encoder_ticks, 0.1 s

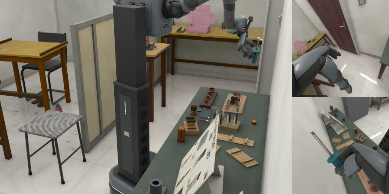R joints 7 121 -44 130 80 -84 -110, 281 -597 391, 13 -79 -60, -89 18 -42, 18, tips 18 29 123, 25 63 124, 6 64 124, -14 43 57. L joints 61 100 -64 126 -99 43 -137, 474 191 436, -3 -16 -99, -98 18 0, 96, tips 17 13 122, 29 -106 123, 6 -107 125, -18 -107 121. Torso joints 871. Base. Camera -1417 -1334 885, 67 62 -39, 68 -74 -1
2132,3429,1550,3524,2953,1088,800,18,18,29,123,25,63,124,6,64,124,-14,43,57,2736,3185,1322,3486,919,2536,494,96,17,13,122,29,-106,123,6,-107,125,-18,-107,121,871,0,0,2048

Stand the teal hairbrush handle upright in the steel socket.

2133,3427,1551,3524,2953,1084,801,4,20,53,115,24,52,121,6,53,119,-13,43,56,2736,3184,1322,3483,919,2535,492,96,17,13,122,29,-106,124,6,-107,125,-18,-107,121,871,0,0,1975
